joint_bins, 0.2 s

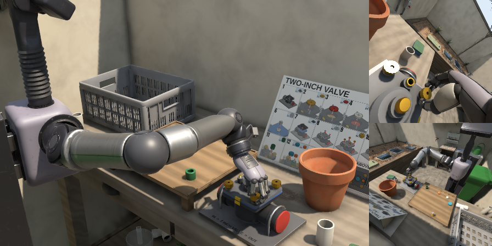R joints 144 70 31 103 71 96 -65, 444 -425 123, 0 1 -100, -1 -100 -1, 25, tips 12 21 104, 20 58 105, 5 59 105, -8 34 52. Torso joints 774. Base. Camera -179 -1133 768, 47 78 -42, 85 -53 -4

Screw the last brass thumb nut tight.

155 174 127 144 102 109 39 79 128 128 128 128 128 128 128 128 128 128 128 128 128 128 128 128
